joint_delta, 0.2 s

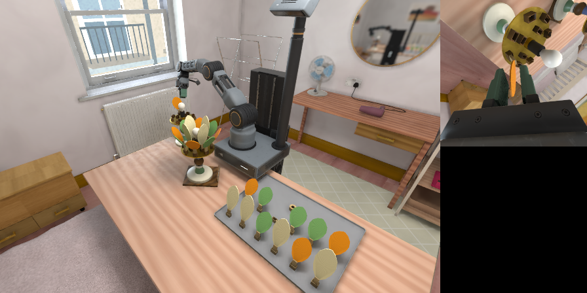R joints 96 48 55 21 105 105, 73 -512 1085, 40 41 -82, 24 82 52, 22. Torso joints 533. Base. Camera 859 657 1573, -58 -61 -54, -72 70 -1

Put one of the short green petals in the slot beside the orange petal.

R493454552493495454500 B500500500
